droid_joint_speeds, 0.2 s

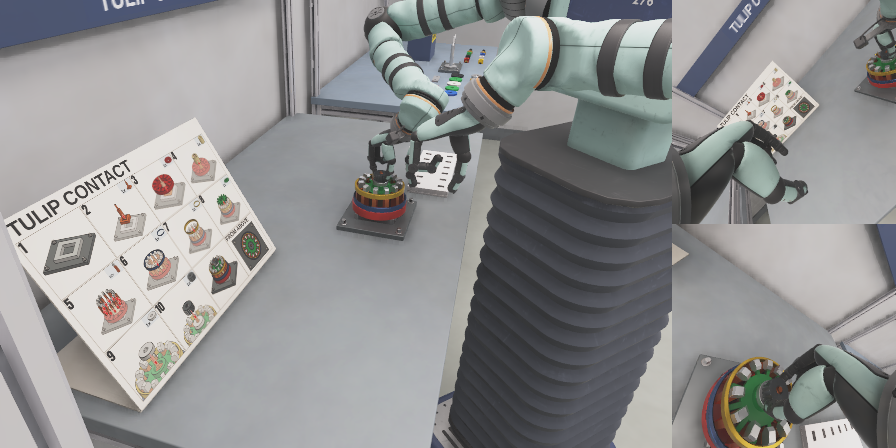R joints 46 62 -80 129 98 -141 -145, 297 -298 111, 0 1 -100, 16 -99 -1, 14, tips 12 20 104, 13 57 105, 5 36 60. L joints 79 54 -77 115 81 -61 57, 441 53 273, 0 0 -100, -70 71 0, 25, tips 13 -13 104, 13 -66 106, 5 -36 62. Torso joints 399. Base. Camera 832 524 563, -39 -76 -51, -89 46 1

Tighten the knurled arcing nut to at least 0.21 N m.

[0.56, -0.18, -0.25, -0.69, 1.34, 0.35, 1.52, 1.00, 0.000, 0.000, 0.000, 0.001, -0.007, 0.003, 0.000, 0.000, -0.008, 0.00, 0.00, 0.00, 0.00, 0.00, -0.01, 0.01, 0.68, 0.000, 0.000, 0.000, 0.000, 0.000, 0.000, 0.000, 0.000, 0.000, 0.000, 0.000, 0.000, 0.00]
